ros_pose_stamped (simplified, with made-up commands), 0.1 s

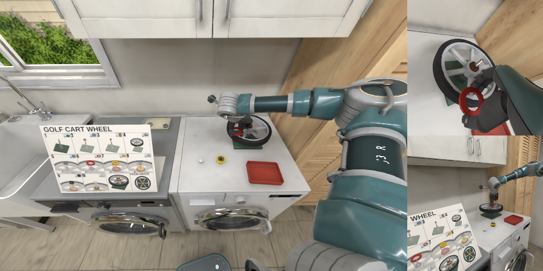R 546 -304 1011, 1 -4 -100, 42 -90 4, 49, tips 15 13 124, 24 77 125, 6 78 125, -10 41 57, -22 41 51. Base. Camera 132 -27 1452, 68 -19 -71, -27 -96 0
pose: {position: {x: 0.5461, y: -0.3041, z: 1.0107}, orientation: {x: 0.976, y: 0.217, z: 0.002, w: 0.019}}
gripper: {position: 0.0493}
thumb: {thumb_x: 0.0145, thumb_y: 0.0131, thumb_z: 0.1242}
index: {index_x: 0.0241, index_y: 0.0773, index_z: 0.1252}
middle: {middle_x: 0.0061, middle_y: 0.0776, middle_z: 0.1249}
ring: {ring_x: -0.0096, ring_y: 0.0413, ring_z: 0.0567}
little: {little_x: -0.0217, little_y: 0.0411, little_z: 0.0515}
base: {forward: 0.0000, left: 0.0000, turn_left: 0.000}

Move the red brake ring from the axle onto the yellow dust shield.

pose: {position: {x: 0.5196, y: -0.2561, z: 0.9855}, orientation: {x: 0.976, y: 0.217, z: -0.001, w: 0.016}}
gripper: {position: 0.0343}
thumb: {thumb_x: 0.0157, thumb_y: 0.0253, thumb_z: 0.1232}
index: {index_x: 0.0236, index_y: 0.0705, index_z: 0.1246}
middle: {middle_x: 0.0062, middle_y: 0.0729, middle_z: 0.1240}
ring: {ring_x: -0.0106, ring_y: 0.0422, ring_z: 0.0558}
little: {little_x: -0.0217, little_y: 0.0419, little_z: 0.0506}
